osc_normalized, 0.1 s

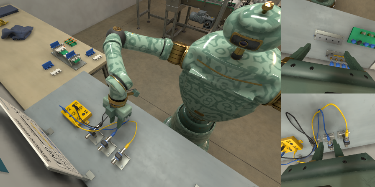R 552 -268 997, 30 0 -95, 1 100 0, 31. L 539 221 1113, 0 0 -100, 0 100 0, 110. Base. Camera 682 -21 1531, -47 -38 -79, -61 79 -2

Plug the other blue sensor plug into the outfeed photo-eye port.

[-0.062, -0.001, 0.099, 0.000, 0.000, 0.000, 0.44, 0.000, 0.000, 0.000, 0.000, 0.000, 0.000, -1.00, 0.000, 0.000, 0.000]
